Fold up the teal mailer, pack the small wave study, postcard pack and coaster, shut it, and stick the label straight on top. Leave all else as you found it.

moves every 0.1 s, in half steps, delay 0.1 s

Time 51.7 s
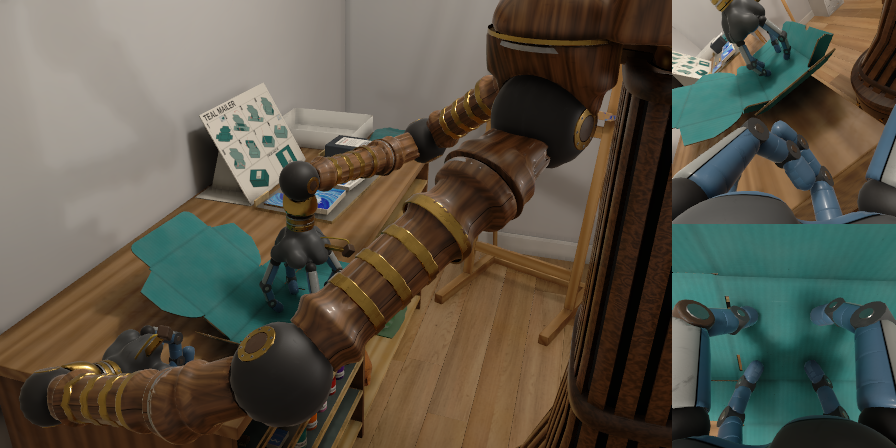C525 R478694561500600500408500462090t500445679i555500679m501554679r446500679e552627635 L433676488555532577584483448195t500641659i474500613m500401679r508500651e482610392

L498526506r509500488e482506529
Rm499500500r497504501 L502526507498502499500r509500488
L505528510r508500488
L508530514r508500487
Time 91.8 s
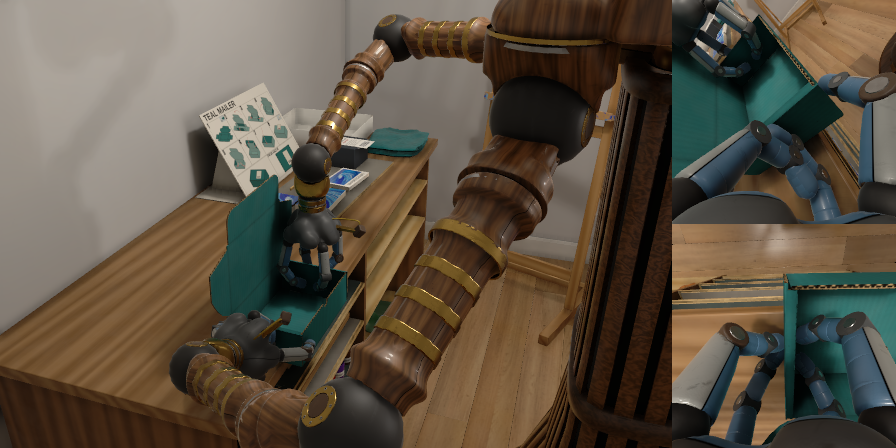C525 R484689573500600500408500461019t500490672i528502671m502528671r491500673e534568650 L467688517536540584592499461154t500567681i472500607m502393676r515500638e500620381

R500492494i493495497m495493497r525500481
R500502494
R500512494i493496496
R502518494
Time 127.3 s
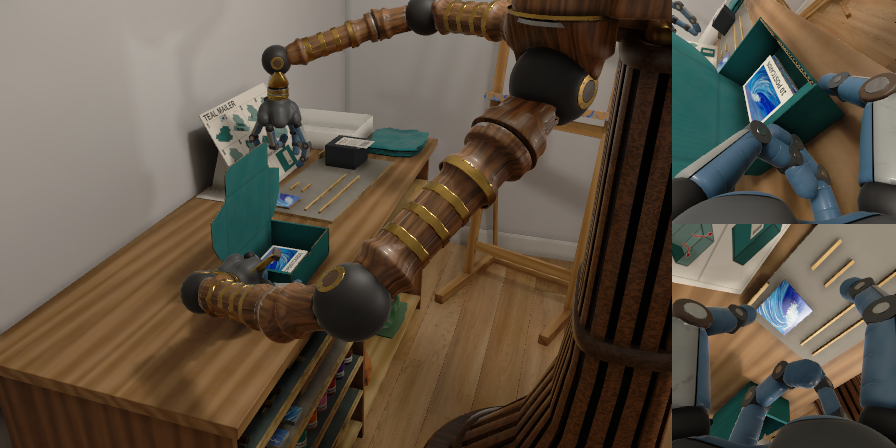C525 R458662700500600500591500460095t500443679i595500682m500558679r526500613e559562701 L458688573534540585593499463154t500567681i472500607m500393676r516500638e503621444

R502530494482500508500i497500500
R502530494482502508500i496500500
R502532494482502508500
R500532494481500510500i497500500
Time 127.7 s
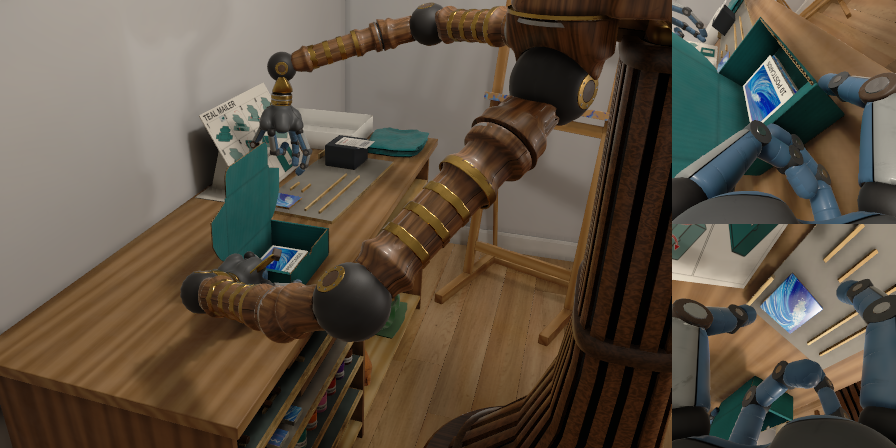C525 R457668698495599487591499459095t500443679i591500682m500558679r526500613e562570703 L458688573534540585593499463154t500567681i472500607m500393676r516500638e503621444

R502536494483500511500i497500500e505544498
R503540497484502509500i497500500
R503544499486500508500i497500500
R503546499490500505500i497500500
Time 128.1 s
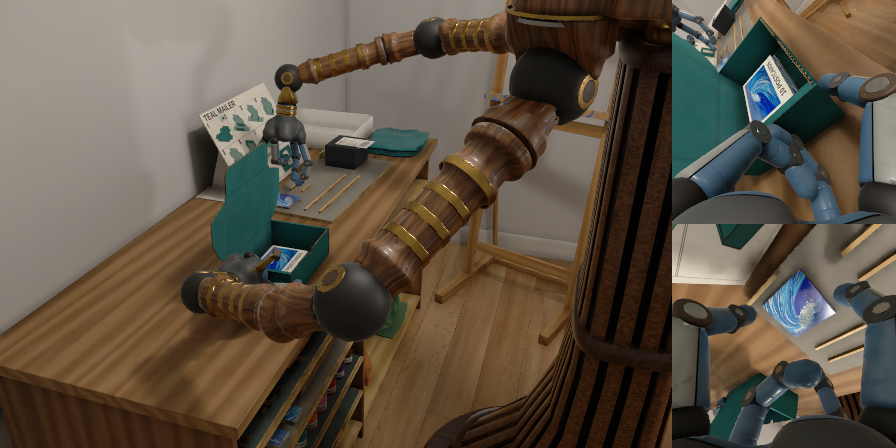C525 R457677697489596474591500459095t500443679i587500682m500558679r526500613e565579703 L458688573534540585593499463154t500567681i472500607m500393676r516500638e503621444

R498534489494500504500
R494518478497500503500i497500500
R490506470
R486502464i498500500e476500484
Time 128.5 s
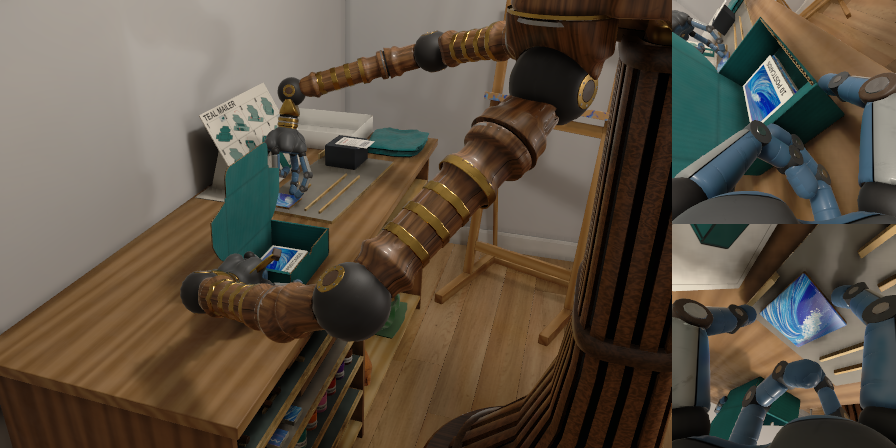C525 R456684695486594469591500459095t500443679i585500682m500558679r526500613e565586702 L458688573534540585593499463154t500567681i472500607m500393676r516500638e503621444

R485502462
R486500460i498500500
R487500463
R488502465500500500500
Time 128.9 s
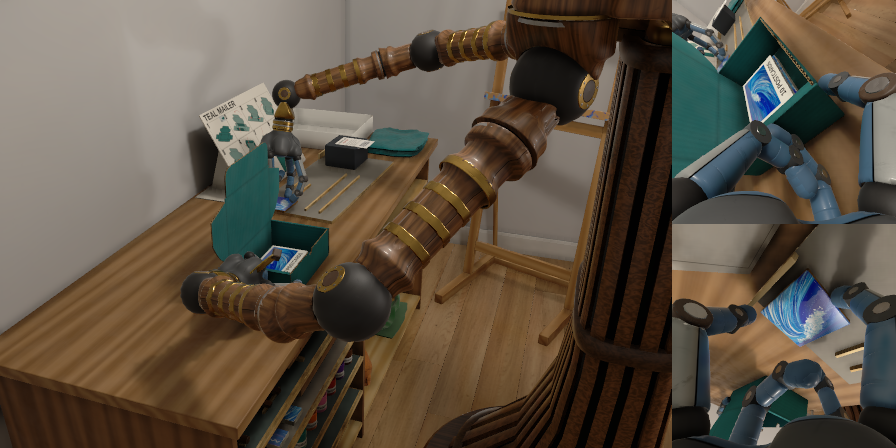C525 R453684688486594470591500459095t500443679i584500682m500558679r526500613e562585700 L458688573534540585593499463154t500567681i472500607m500393676r516500638e503621444

R492508476510500495500i498500500
R496516483521500491500
R498518489524500488500e450478468
R497518490527500487500i499500500
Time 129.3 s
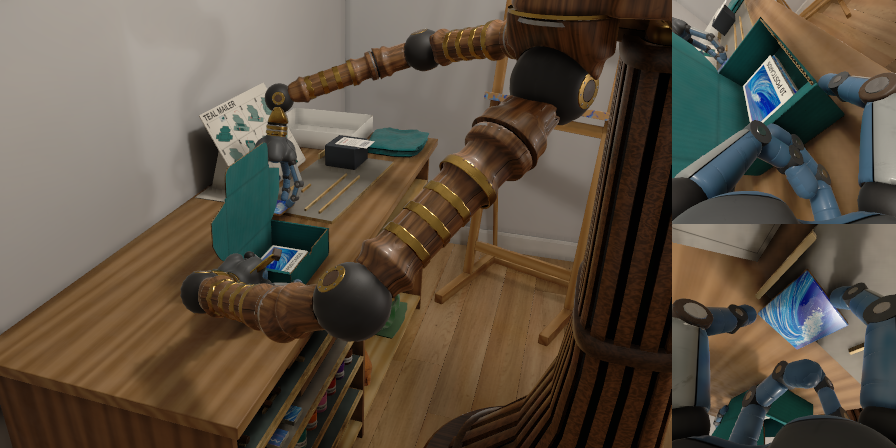C525 R451686683490597478591500459095t500443679i583500681m500558679r526500613e557584697 L458688573534540585593499463154t500567681i472500607m500393676r516500638e503621444

R498518493527500487500
R498518493527500487500i499500500
R498518493527500485500
R498516493527500487500i499500500
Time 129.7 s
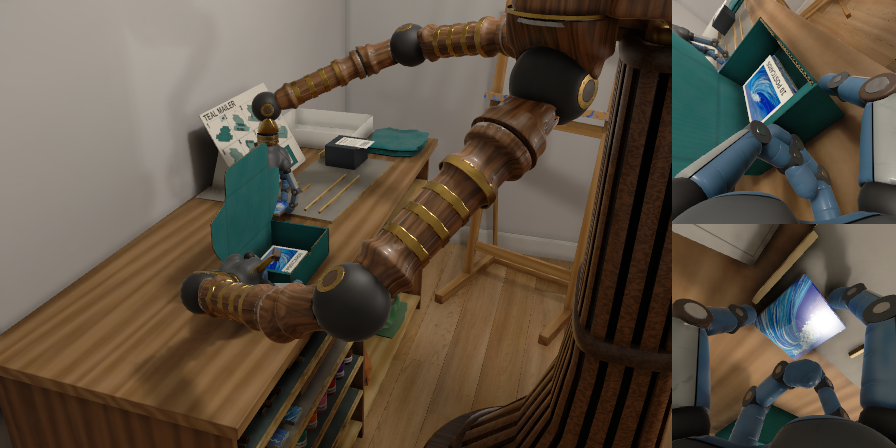C525 R450691682501600497591498459095t500443679i582500681m500558679r526500613e547580689 L458688573534540585593499463154t500567681i472500607m500393676r516500638e503621444

R502508494518500492500i499500499
R503500499
hold
hold
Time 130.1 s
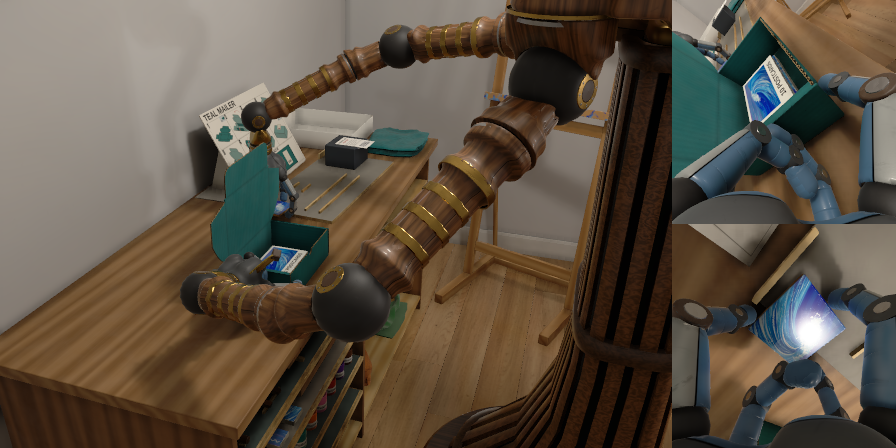C525 R450693681507599510591498458095t500443679i580500681m500558679r526500613e540579683 L458688573534540585593499463154t500567681i472500607m500393676r516500638e503621444

Rt500508501i509500499m500495500
Rm500495501
Rt500508501i509500499m500495501
Rt500509499i509500498m500495500
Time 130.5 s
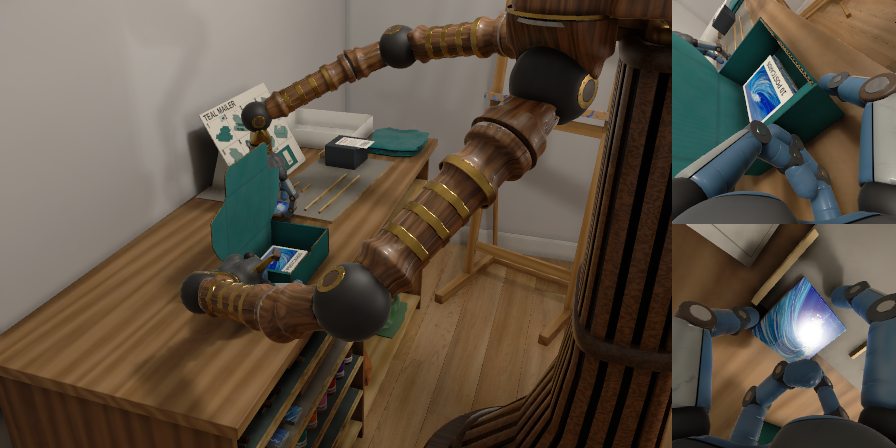C525 R450693681507599510591498459086t500449680i586500680m500555679r526500613e540579683 L458688573534540585593499463154t500567681i472500607m500393676r516500638e503621444

Rt500510499i509500499m500493500
Rt500512498i509500498m500492499
Rt500513497i509500498
Rt500515495i509500498
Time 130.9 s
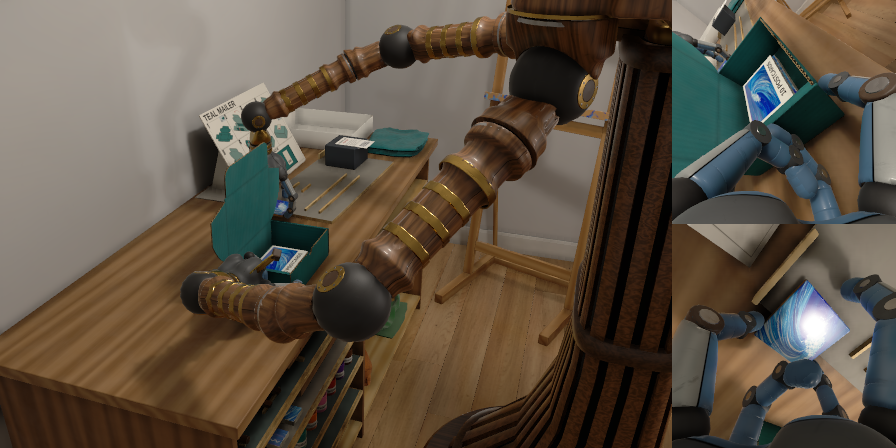C525 R450693681507599510591498459081t500455680i596500678m500555681r526500613e540579683 L458688573534540585593499463154t500567681i472500607m500393676r516500638e503621444

Ri509500498
Rt500513495i509500497
Rt500511495i509500497
hold
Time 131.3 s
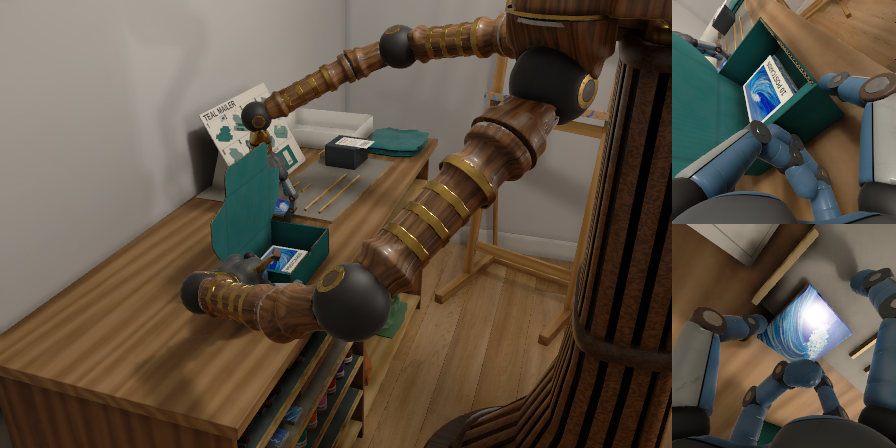C525 R450693681507599510591498459080t500459679i607500676m500559681r526500613e540579683 L458688573534540585593499463154t500567681i472500607m500393676r516500638e503621444

R503494499
R503468499e497482501
R506438500499502502500e503462514
R522426498499512502500e517454528
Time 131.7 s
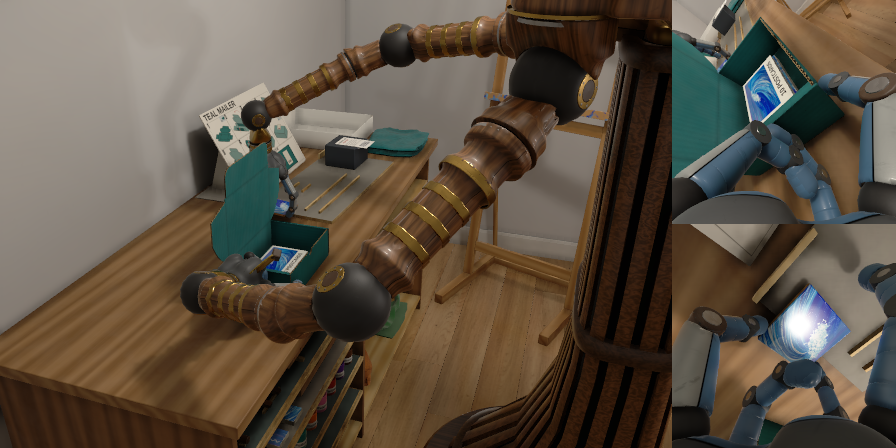C525 R450691681507599510591498459080t500460678i613500674m500560682r526500613e541577683 L458688573534540585593499463154t500567681i472500607m500393676r516500638e503621444

R540432496499522502500e526452534
R552446493499530502500
R559458493497534501500
R558472488497536501500
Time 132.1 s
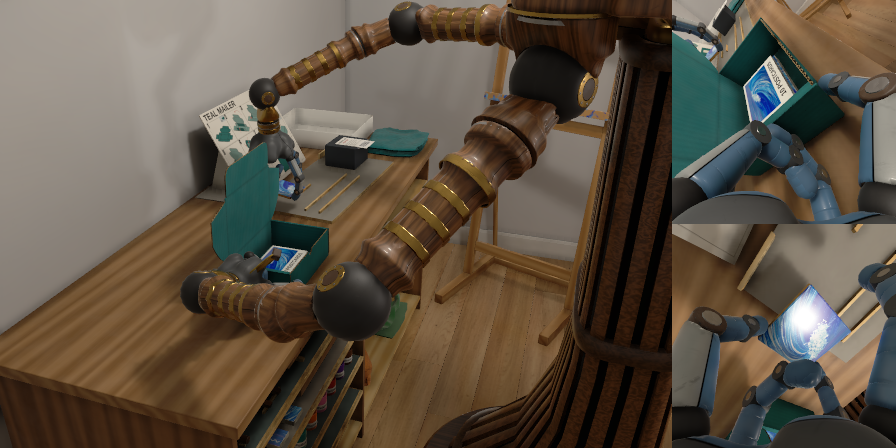C525 R457676680506599510584500446080t500460678i613500674m500560682r526500613e548565692 L458688573534540585593499463154t500567681i472500607m500393676r516500638e503621444

R551474485497536503500e530480527
R542480480497536501500e525482518
R537484478497538501500e515488512
R532490474497538501500
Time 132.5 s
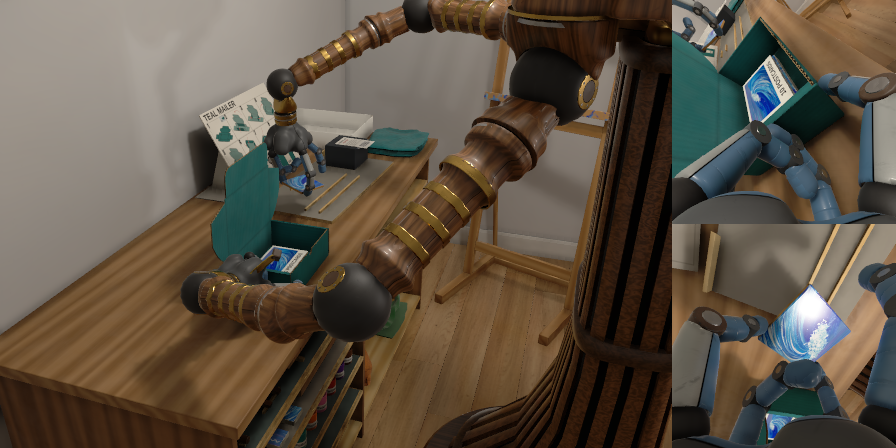C525 R468671677506600507566501425080t500460678i613500674m500560682r526500613e556559700 L458688573534540585593499463154t500567681i472500607m500393676r516500638e503621444

R528494472499536502500
R525494473499536502500
R524494471497536503500
R524494471497536503500e509498506
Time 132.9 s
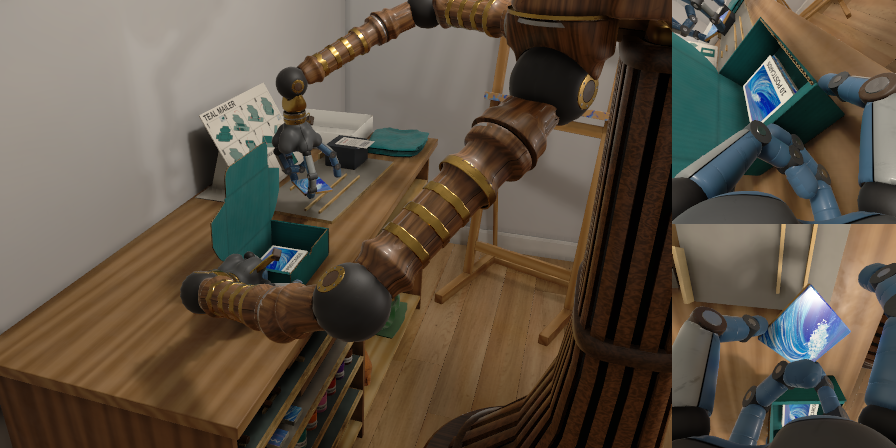C525 R474670671505600505543502410080t500460678i613500674m500560682r526500613e560557702 L458688573534540585593499463154t500567681i472500607m500393676r516500638e503621444

R526494472499536502500e502490501
R525494469499534502500
R524494466499534504500
R521492463499536504500
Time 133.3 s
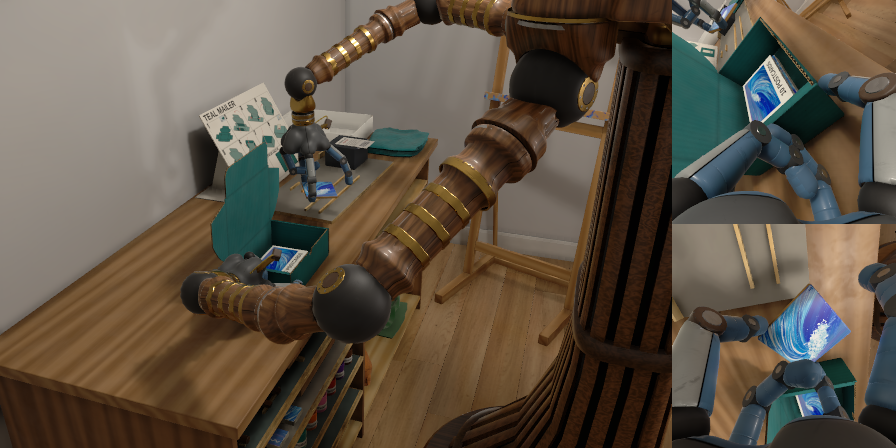C525 R479669664504600503516502401080t500460678i613500674m500560682r526500613e562555704 L458688573534540585593499463154t500567681i472500607m500393676r516500638e503622443

R520494459497536501500
R514496452497536501500e490500494
R512496442499534504500e481500488
R503496426499532504500e468502479
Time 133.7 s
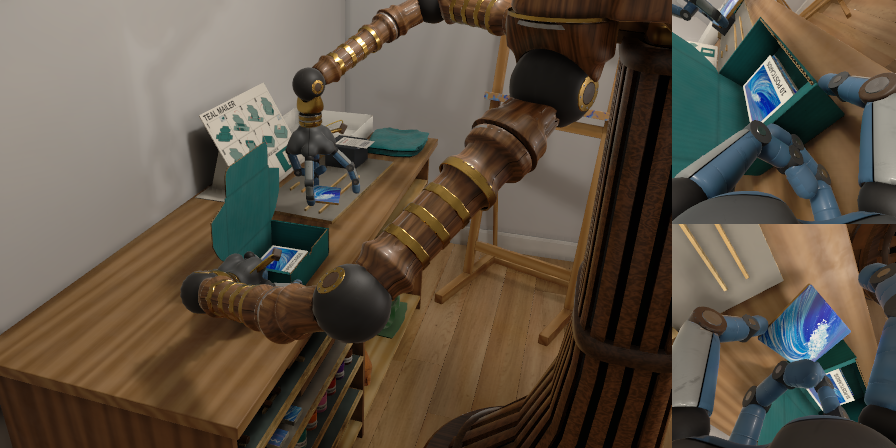C525 R482668655502600501488501401080t500460678i613500674m500560682r526500613e563554704 L458688573534540585593499463154t500567681i472500607m500393676r516500638e503621444

R493496414499528502500e456506470
R479496410499518502500e443510458
R471496409498508499500
R467498410498502499500
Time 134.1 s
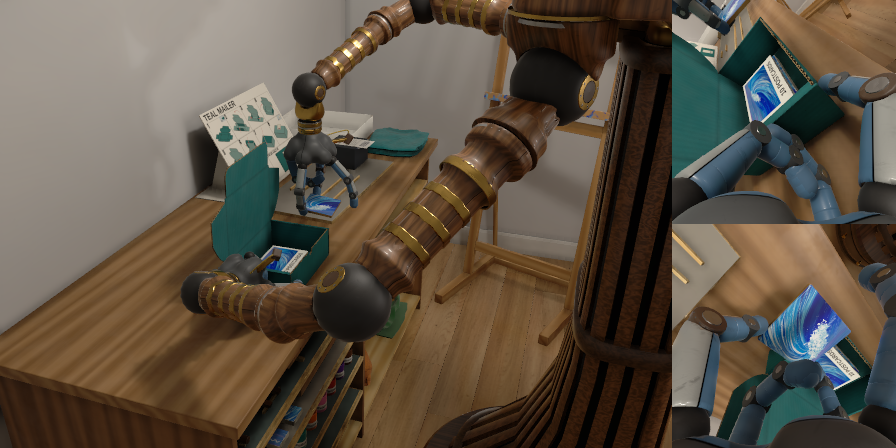C525 R481667640500600500469500405080t500460678i613500674m500560682r526500613e554554698 L458688573534540585593499463154t500567681i472500607m500393676r516500638e503622444

R463498413e436518443
R463498413e435510436
R463500413
R464508417
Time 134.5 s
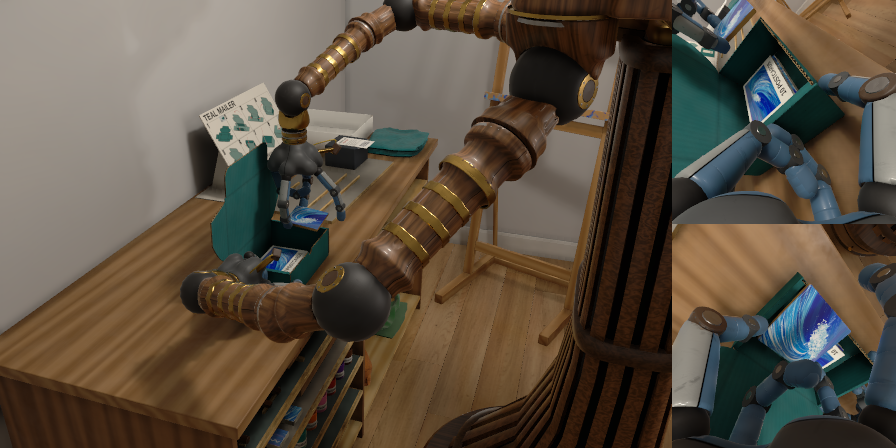C525 R472667618501600500468500405080t500460678i613500674m500560682r526500613e541557686 L458688573534540585593499463154t500567681i472500607m500393676r516500638e503621444

R466518429
R473538455e465534452
R481554482e477536465
R488558497
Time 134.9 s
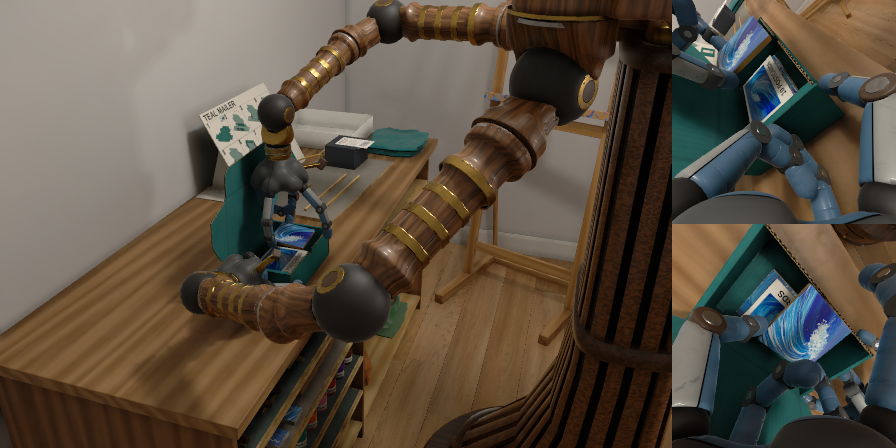C525 R464672603501600500468500405080t500460678i613500674m500560682r526500613e531563673 L458688573534540585593499463154t500567681i472500607m500393676r516500638e503621444

R494554504
R499542504
R501530503
R504516501
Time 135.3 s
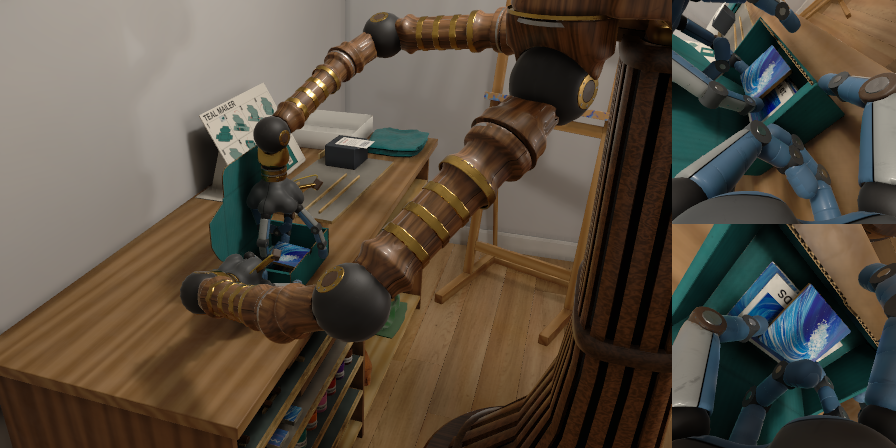C525 R462684603501600500468500405080t500460678i613500674m500560682r526500613e529570670 L458688573534540585593499463154t500567681i472500607m500393676r516500638e503621444

hold
R501498503
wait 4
R503498503
hold
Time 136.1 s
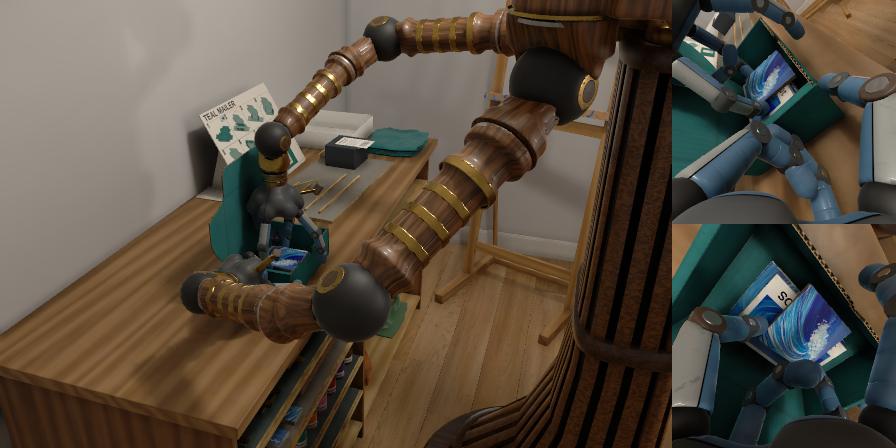C525 R462686603500600500468500405080t500460678i613500674m500560682r526500613e529572670 L458688573534540585593499463154t500567681i472500607m500393676r516500638e503621444

hold
hold
Rt500491501i491500503m500507500r498500507
Rm500508500
Rt500492500i491500503m500509500r498500507
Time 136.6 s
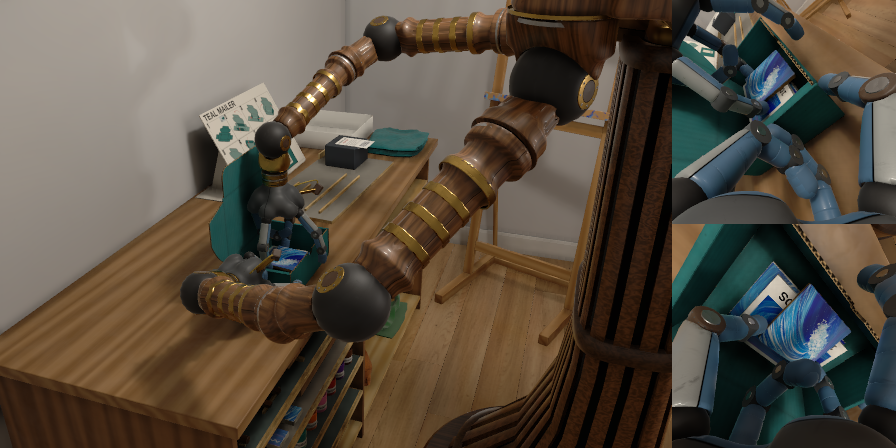C525 R462686603500600500468500405085t500457678i609500675m500561682r525500616e530572670 L458688573534540585593499463154t500567681i472500607m500393676r516500638e503621444

Rt500491500i491500502r497500507
Rt500491500i491500502m500500501r497500507
Rt500489500i491500502m500498500r497500507
Rt500491500i493500502m500496500r497500507
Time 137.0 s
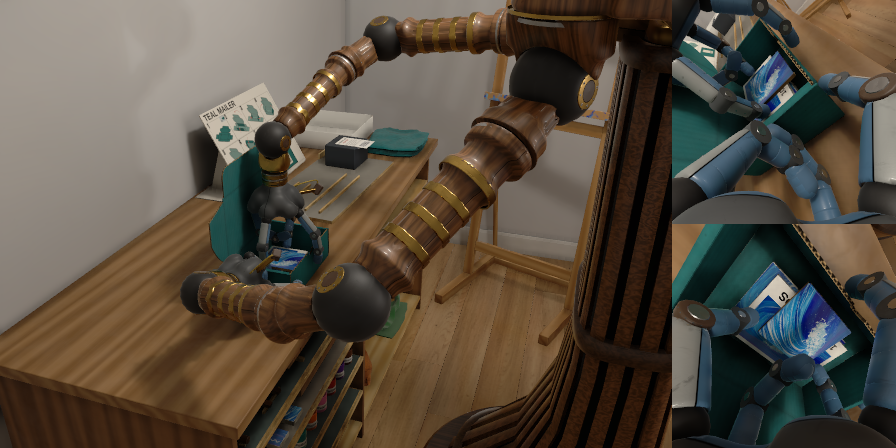C525 R462686603500600500468500405103t500445678i598500678m500568682r522500625e530572670 L458688573534540585593499463154t500567681i472500607m500393676r516500638e503621444

Ri494500502m500494499r496500507
Ri494500502m500497500r496500507
Ri494500502m500499500r496500507
R501500503i494501502m500502501r496500507
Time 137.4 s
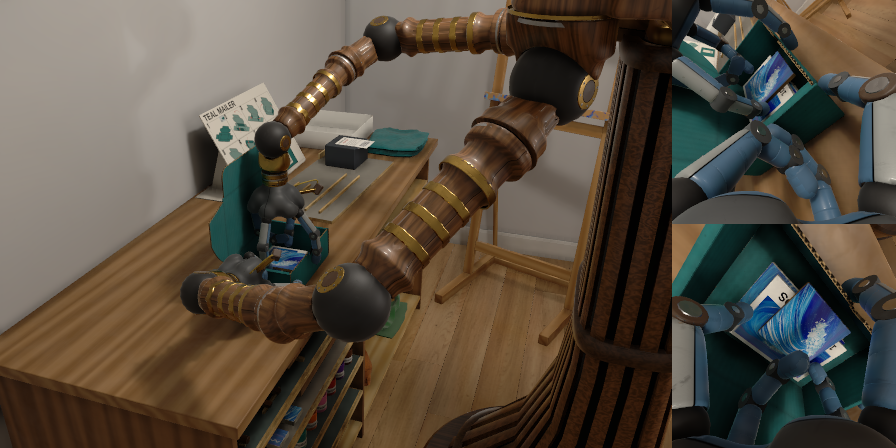C525 R462686603500600500468500405105t500438678i595500679m500563682r518500633e530572670 L458688573534540585593499463154t500567681i472500607m500393676r516500638e503621444

Rm500502500r496500507
R504492501t500497501i467500499m500501497r475500525
R511454498t500492500i468500497m499507496r421500540e499470504
R520412497501502503500t500488500i472500496m500511497r426500534e503440514
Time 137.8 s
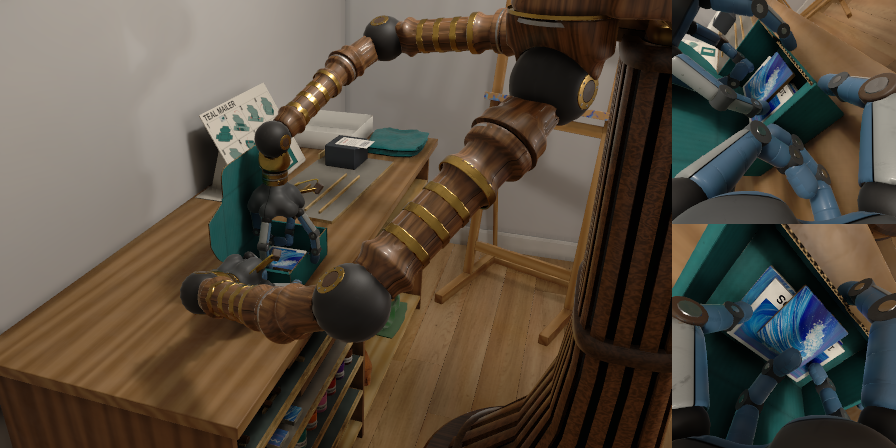C525 R463685603501600499468500405108t500437679i585500680m500564680r504500651e530572671 L458688573534540585593499464154t500566681i472500607m499392676r516500638e503621444

R527392508501502503500i482500496r442500518e514430529 Le494500509
R534398524501500503500i493499498m500506500r465500503e528436539 Le493502508
R536410546502500505500i507500501r475499500e541438550
R537418564502500507500i511500502r482499499e554440560
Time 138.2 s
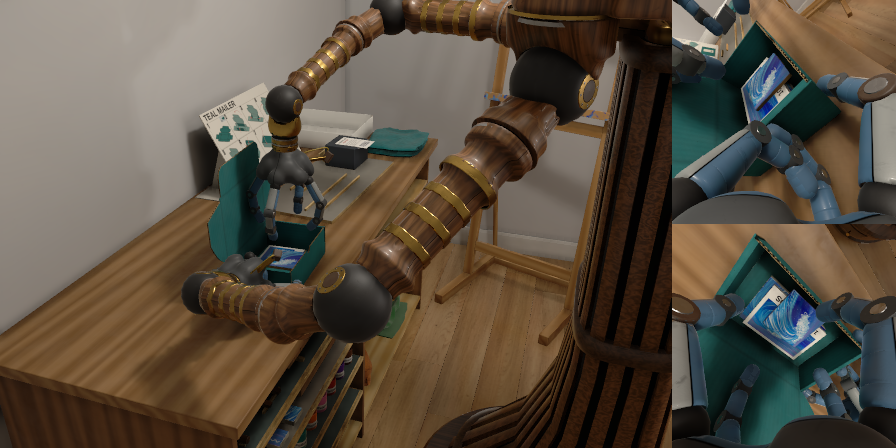C525 R468664606497600501467500406129t500426679i563500676m500575679r432500679e534557677 L458688573533540585593499464154t500565681i472500607m500392676r516500638e503621444

R540422574503500508500i510500502r495500500e560444560
R539424575503500508500i506500501r503500500e565444558
R529430574503506510500r505500501e563450548
R514434570501514509500e558456540
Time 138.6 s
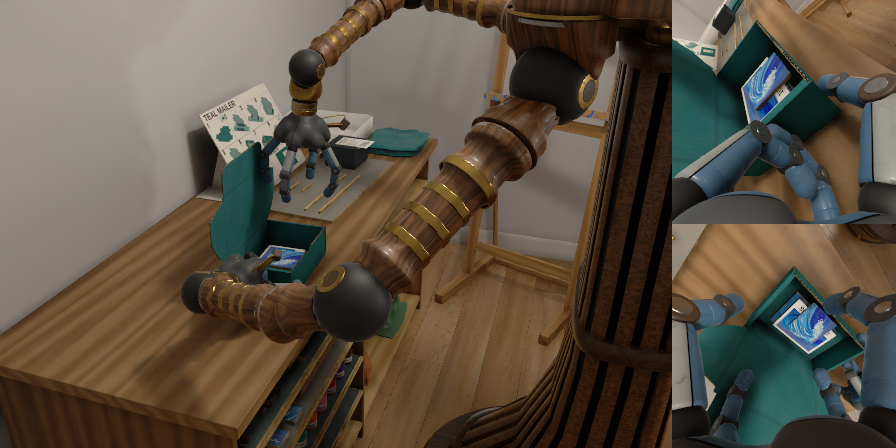C525 R475647622490599503467500406130t500426679i574500679m500575679r423500678e547543691 L458688573534540585593499463154t500566681i472500607m500392676r516500638e503621444

R488454553498526506500
R465476536497534503500
R452492520497536503500
R453496512497534503500
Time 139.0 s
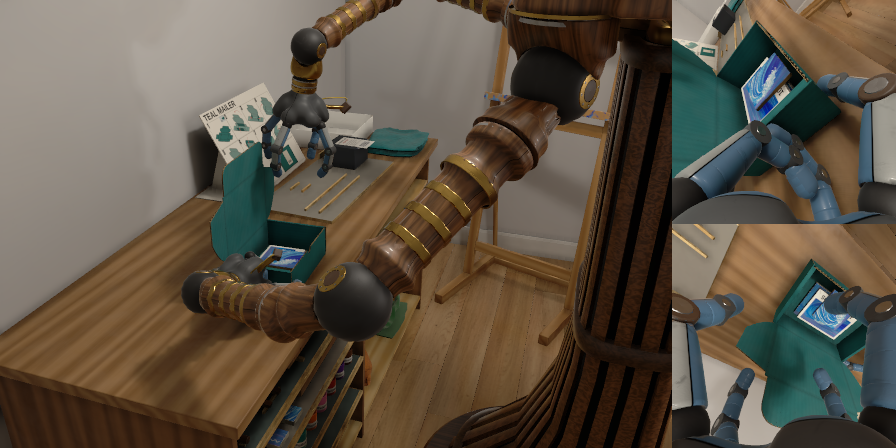C525 R471639632486599504448496415130t500426679i575500679m500575679r425500679e555537696 L458688573534541585593499464154t500566681i472500607m500392676r516500638e503621444

R474498507499522504500e484504487
R494496504
R504496501
hold
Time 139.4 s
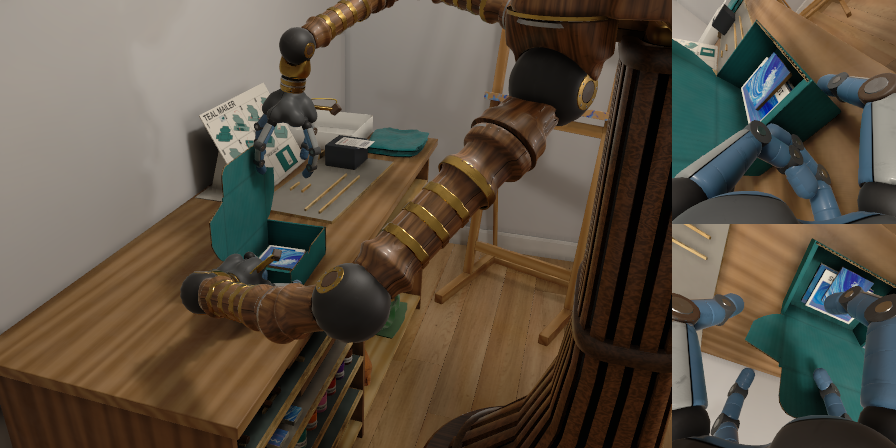C525 R465639633485599505437495422130t500426679i575500679m500575679r425500679e553538694 L458688573534540585593499463154t500566681i472500607m500392676r516500638e503621444

hold
hold
hold
R503500499
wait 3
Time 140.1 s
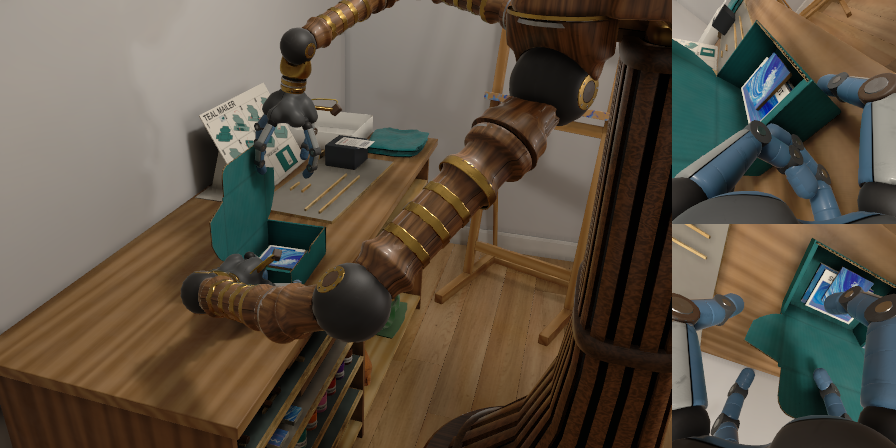C525 R465639633485599505437494422130t500426679i575500679m500575679r425500679e552538694 L458688573534540585593499463154t500566681i472500607m500392676r516500638e503621444

R499536502
R499570504e483548495
R501568498498510499500e481544493
R503542493496522500500e487534495
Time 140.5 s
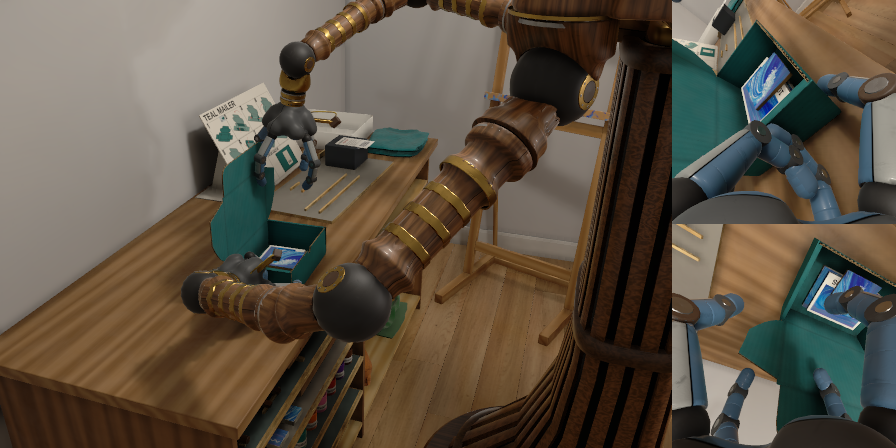C525 R465649634485599505437495423130t500426679i575500679m500575679r425500679e551543694 L458688573534541585593499463154t500566681i472500607m500392676r516500638e503621444

R507520488494532504500e493522497
R513506484495536507500e493510495
R514500480495536507500e495504496
R513502477494536509500
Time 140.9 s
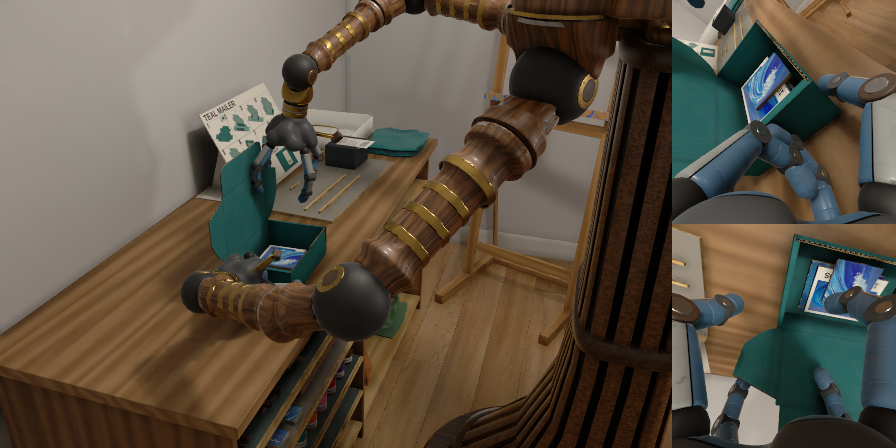C525 R466653630484599505420490441129t500426679i575500679m501574679r424501679e549547693 L458688573534540585593499463154t500566681i472500607m501392676r516500638e503621444

R510504474496536511500m498501500r503499500
R510506469496536511500m497502500
R511508461495536513500m496504500r506497500
R510510452494532515500r507496500
